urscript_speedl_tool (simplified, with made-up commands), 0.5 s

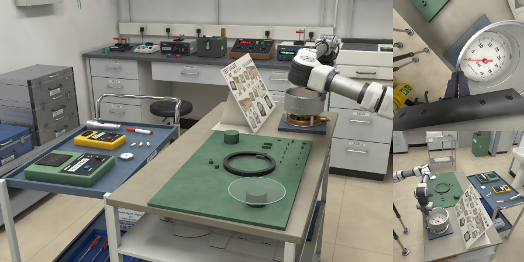R 509 488 1695, -1 100 2, -68 -2 73, 4. Base. Camera 632, -1 35 94, 100 2 0

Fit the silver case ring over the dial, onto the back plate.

speedl(in_tool([0.000, -0.001, 0.021, 0.00, 0.00, 0.00]), a=5)
rq_move(254)
set_base([0.000, 0.000, 0.000])
